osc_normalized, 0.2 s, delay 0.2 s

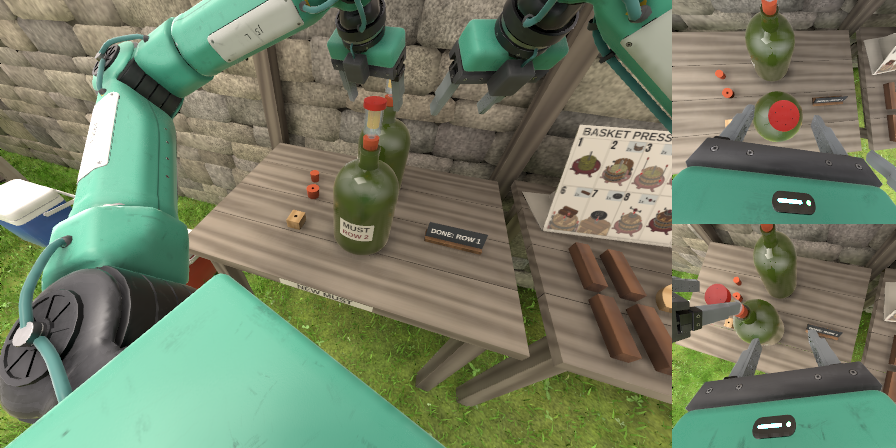R 568 124 427, 42 37 -83, 65 -76 -1, 70. L 570 280 405, 51 2 -86, 5 -100 0, 85. Camera 121 49 579, 56 40 -72, 58 -81 0

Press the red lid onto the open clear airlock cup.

[0.000, 0.000, 0.000, 0.000, 0.000, 0.000, -0.27, -0.206, 0.151, 0.028, 0.000, 0.000, 0.000, -0.54]
